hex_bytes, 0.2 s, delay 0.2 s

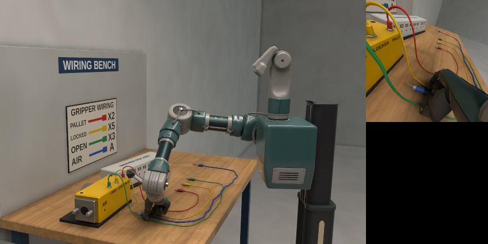R -119 571 1288, -32 94 14, 41 0 91, 10, tips 17 29 107, 18 65 108, 6 43 74, -10 40 66, -22 39 59. Base. Camera 575, 0 16 99, 100 -1 0

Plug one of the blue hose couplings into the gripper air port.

86680B82A800800800E2F800800800800800800800800800800800800800800800800800800
